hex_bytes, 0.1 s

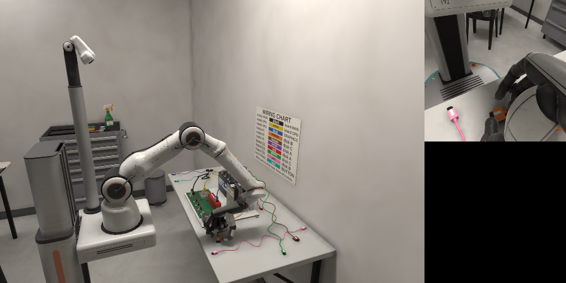R 19 797 1043, -21 88 -43, -88 3 48, 21, tips 24 36 155, 25 95 157, 9 63 96, -14 59 84, -31 56 76. Base. Camera 814, 0 29 96, 100 1 0

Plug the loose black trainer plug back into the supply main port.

8187FF7D6800800800D808008008008008008008007FB828800800800800800800800800800
